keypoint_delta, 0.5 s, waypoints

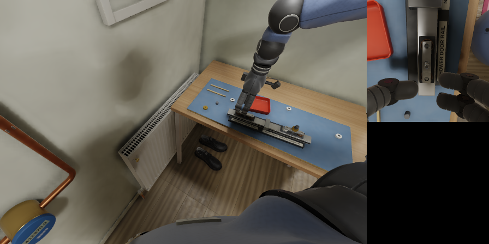R 269 502 492, -2 100 0, -50 -1 -87, 24, tips 0 -24 159, 15 23 160, -15 23 160. Base. Camera 606, 1 78 62, 100 -1 0

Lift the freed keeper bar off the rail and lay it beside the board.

R519500490505500505505501496t500500500i500500500m500500500 B500500500
